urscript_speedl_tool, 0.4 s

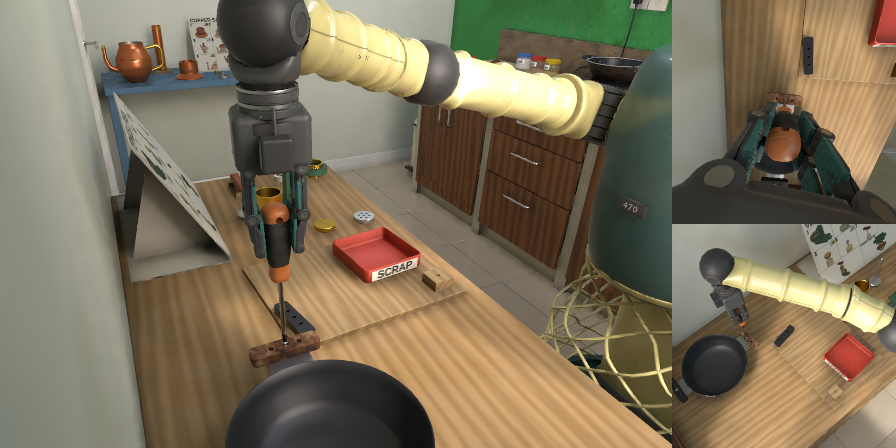R -69 280 514, 0 100 2, 97 -1 26, 31. Base. Camera 531, 0 46 89, 100 0 0

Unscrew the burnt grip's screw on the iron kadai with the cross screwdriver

speedl(in_tool([-0.003, 0.000, 0.003, 0.01, 0.00, -1.01]), a=5)
rq_move(255)
set_base([0.000, 0.000, 0.000])
